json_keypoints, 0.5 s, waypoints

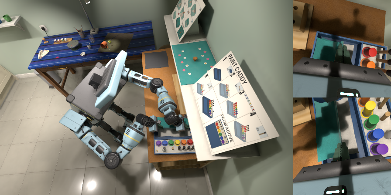R 559 29 73, 51 27 -82, 46 -89 0, 2. L 729 113 73, 51 26 -82, 46 -89 0, 2. Base. Camera 748 -309 1127, -33 43 -84, 88 45 -12
{"right": {"points": [497.6, -3.2, 171.0, 554.2, 38.4, 73.0, 564.4, 18.8, 73.1]}, "left": {"points": [667.7, 81.0, 171.0, 733.7, 102.7, 72.5, 723.6, 122.3, 72.5]}, "base": [0.0, 0.0, 0.000]}

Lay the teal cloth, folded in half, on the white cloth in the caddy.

{"right": {"points": [512.9, -30.2, 143.3, 569.6, 10.6, 45.1, 579.2, -8.0, 45.2]}, "left": {"points": [681.4, 53.2, 143.9, 747.2, 75.6, 45.6, 737.9, 93.8, 45.6]}}
